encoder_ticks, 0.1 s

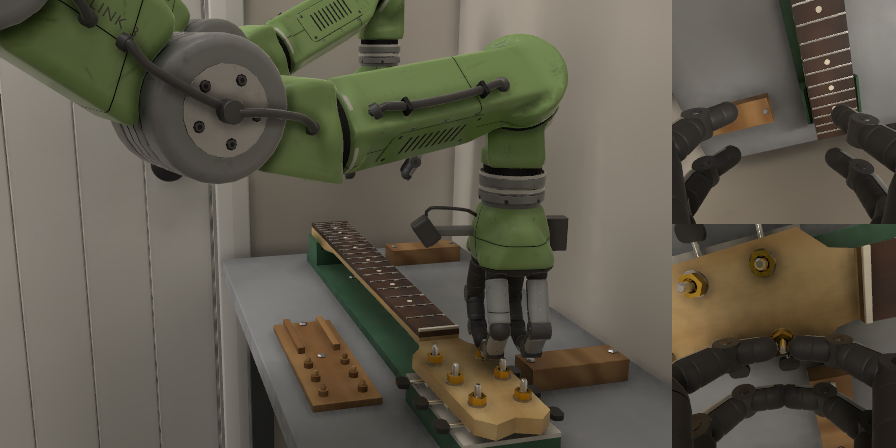R joints -21 -9 52 53 140 118 81, 477 -45 914, 0 0 -100, 18 98 0, 7, tips 18 -12 131, 18 11 131, -18 5 129, -18 -5 129. L joints 28 3 45 65 119 149 76, 482 412 1015, 0 0 -100, -97 26 0, 66, tips 19 41 146, 18 -41 146, -18 -41 146, -18 41 146. Torso joints 848. Base. Camera 159 -706 1222, 22 94 -24, 97 -23 0
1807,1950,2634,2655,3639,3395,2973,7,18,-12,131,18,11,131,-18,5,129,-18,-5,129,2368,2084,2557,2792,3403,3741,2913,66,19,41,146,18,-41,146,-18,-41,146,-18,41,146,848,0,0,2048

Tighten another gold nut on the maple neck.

1809,1951,2629,2660,3637,3397,3010,0,19,5,119,18,-13,113,-18,-14,114,-18,14,114,2368,2085,2556,2791,3404,3741,2913,66,19,41,146,18,-42,146,-18,-42,146,-18,42,146,847,0,0,2048
